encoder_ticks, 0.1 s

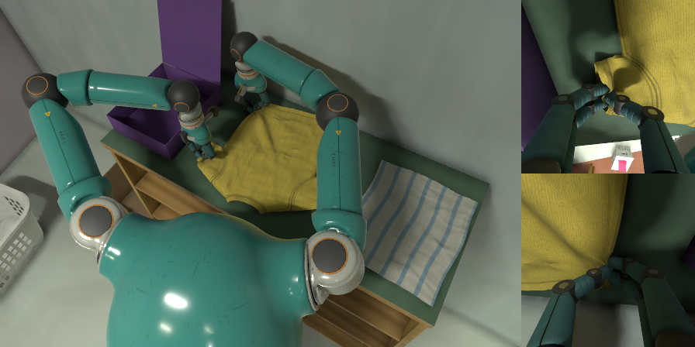R joints 130 29 -80 61 96 -91 -19, 606 32 865, 7 -3 -100, 19 98 -1, 0, tips 0 -4 141, 12 7 144, -12 5 144. L joints 135 73 -89 127 -75 79 -41, 415 135 865, 3 -2 -100, -54 -84 0, 0, tips 0 3 141, 12 -7 145, -12 -7 144. Torso joints 324. Base. Camera -194 -193 1758, 53 15 -83, 19 -98 -6
3527,2376,1135,2738,3142,1009,1832,0,0,-4,141,12,7,144,-12,5,144,3588,2875,1034,3495,1200,2952,1577,0,0,3,141,12,-7,145,-12,-7,144,324,0,0,2048

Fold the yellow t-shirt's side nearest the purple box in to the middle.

3523,2376,1132,2738,3140,1010,1831,0,0,15,130,12,-12,135,-12,-12,135,3585,2873,1033,3495,1198,2949,1577,0,0,-14,130,12,11,136,-12,12,135,323,0,0,2048
